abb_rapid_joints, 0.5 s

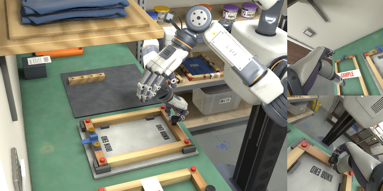R joints 87 13 -96 88 122 -94 -107, 405 0 74, 0 0 -100, -100 -1 0, 25, tips 14 27 124, 24 67 125, 7 67 125, -10 42 56, -22 42 51. L joints 110 41 -71 84 71 -102 50, 612 255 412, 0 0 -100, -97 -24 0, 96, tips 15 12 123, 21 -106 124, 4 -106 125, -13 -107 122, -28 -104 102. Torso joints 630. Base. Camera 946 982 924, -31 -77 -56, -94 35 5
T_ROB_R: MoveAbsJ [86.9,13.3,-96.4,87.5,122.4,-93.8,-107.1], vmax, fine, tool0;
T_ROB_R: g_MoveTo 24.7;
T_ROB_R: Set_thumb [14.1,27.0,124.4];
T_ROB_R: Set_index [23.7,66.9,125.0];
T_ROB_R: Set_middle [6.5,66.5,125.2];
T_ROB_R: Set_ring [-10.4,41.9,56.2];
T_ROB_R: Set_little [-22.1,42.0,50.9];
T_ROB_L: MoveAbsJ [110.2,41.4,-71.3,84.4,70.9,-101.7,50.3], vmax, fine, tool0;
T_ROB_L: g_MoveTo 96.0;
T_ROB_L: Set_thumb [15.1,12.0,123.1];
T_ROB_L: Set_index [21.1,-105.7,124.2];
T_ROB_L: Set_middle [4.0,-106.2,125.3];
T_ROB_L: Set_ring [-12.5,-106.9,121.5];
T_ROB_L: Set_little [-28.1,-104.4,102.2];
Set_torso [630.5];
Set_base [0.0,0.0,0.0];

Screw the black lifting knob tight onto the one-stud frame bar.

T_ROB_R: MoveAbsJ [88.3,22.6,-97.1,95.7,124.6,-75.6,-83.2], vmax, fine, tool0;
T_ROB_R: g_MoveTo 9.4;
T_ROB_R: Set_thumb [20.0,52.2,116.3];
T_ROB_R: Set_index [22.0,56.0,122.0];
T_ROB_R: Set_middle [5.8,53.9,120.3];
T_ROB_R: Set_ring [-10.7,42.1,56.0];
T_ROB_R: Set_little [-21.4,41.3,51.2];
T_ROB_L: MoveAbsJ [110.9,41.0,-71.1,83.4,71.1,-102.1,49.7], vmax, fine, tool0;
Set_torso [623.7];
